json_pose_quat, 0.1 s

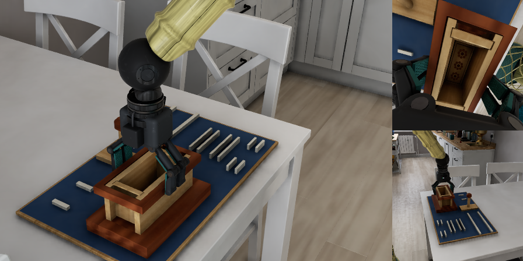R 654 -56 846, 0 0 -100, -100 6 0, 109. Camera 201 622 1448, 39 -76 -52, -88 -47 2
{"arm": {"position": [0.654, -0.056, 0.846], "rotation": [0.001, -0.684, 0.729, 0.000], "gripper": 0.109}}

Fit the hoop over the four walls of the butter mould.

{"arm": {"position": [0.654, -0.057, 0.844], "rotation": [0.000, -0.685, 0.729, 0.000], "gripper": 0.111}}
